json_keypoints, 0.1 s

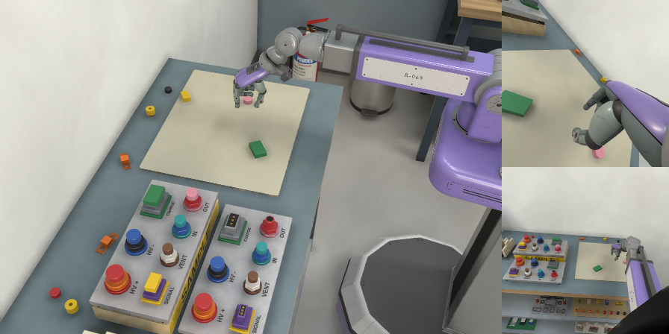R 688 82 86, 1 2 -100, 90 44 2, 21, tips 15 20 122, 15 75 123, 7 36 87, -9 31 78, -18 32 70. Base. Camera 230 1204 1086, 25 -64 -72, -93 -38 1
{"arm": {"points": [685.9, 80.5, 205.8, 669.2, 73.5, 85.4, 706.1, 91.4, 86.2], "thumb": [14.7, 19.7, 122.2], "index": [14.8, 75.1, 123.0], "middle": [6.6, 36.4, 87.0], "ring": [-8.6, 31.5, 78.1], "little": [-18.1, 32.0, 70.4]}, "base": [0.0, 0.0, 0.000]}

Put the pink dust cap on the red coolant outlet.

{"arm": {"points": [710.8, 26.7, 192.4, 693.1, 18.3, 72.2, 730.0, 36.2, 72.5], "thumb": [14.4, 19.1, 122.2], "index": [14.7, 75.3, 123.0], "ring": [-8.7, 31.4, 77.5], "little": [-18.0, 32.5, 70.2]}, "base": [-0.1, 0.0, 0.000]}
